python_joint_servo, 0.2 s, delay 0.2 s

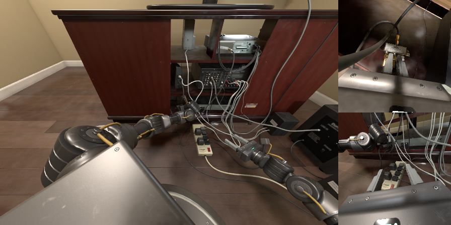R joints 57 21 -78 83 -14 5 -123, 614 73 97, 32 92 -24, 94 -33 0, 60. L joints 46 25 -46 57 31 -79 60, 709 502 20, 34 71 -61, 91 -42 2, 11. Torso joints 31. Head 45 41. Camera 110 59 616, 53 53 -66, 70 -71 0
right.servo_j([0.989, 0.373, -1.356, 1.447, -0.242, 0.082, -2.148])
right.gripper.move(0.060)
left.servo_j([0.807, 0.441, -0.806, 0.995, 0.543, -1.379, 1.045])
left.gripper.move(0.011)
torso.move(0.031)
head.move(0.780, 0.722)

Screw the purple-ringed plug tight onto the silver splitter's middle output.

left.servo_j([0.895, 0.386, -0.880, 0.820, 0.469, -1.435, 0.990])
left.gripper.move(0.005)
head.move(0.782, 0.721)
